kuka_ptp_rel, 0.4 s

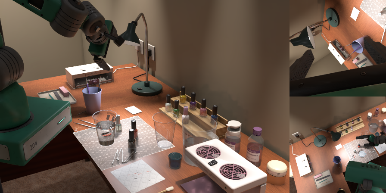R joints -5 -20 20 126 -68 30 54, 292 301 365, -11 79 -60, -6 -61 -79, 110. Torso joints 542. Camera 766 -790 713, -28 87 -40, 95 30 -1

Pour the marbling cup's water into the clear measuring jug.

PTP_REL {A1 2.01, A2 5.69, A3 6.49, A4 -3.89, A5 0.42, A6 0.38, A7 -30.80}
